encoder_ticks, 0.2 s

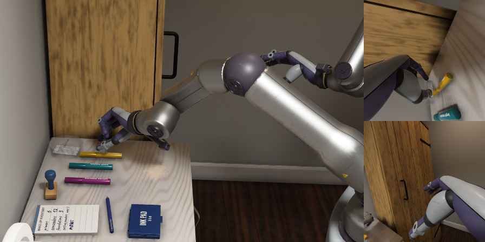R joints -52 26 141 61 -76 14, 435 -46 237, 75 38 -54, 64 -63 45, 106, tips 16 -12 136, 28 115 137, 5 116 138, -18 116 134. L joints 0 52 83 10 -19 -81, 760 274 50, 61 41 -68, -69 70 -19, 8, tips 17 -30 137, 24 -72 138, 6 -37 99, -11 -30 88. Camera -150 1278 843, 48 -74 -47, -82 -57 6
1458,2338,3650,2748,1184,2207,106,16,-12,136,28,115,137,5,116,138,-18,116,134,2050,2640,2991,2158,1829,1123,8,17,-30,137,24,-72,138,6,-37,99,-11,-30,88

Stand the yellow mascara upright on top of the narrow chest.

1458,2338,3650,2748,1184,2207,106,16,-12,136,28,115,137,5,116,138,-18,116,134,2081,2676,2962,2034,1815,1210,8,17,-29,137,24,-72,138,5,-37,99,-11,-31,88
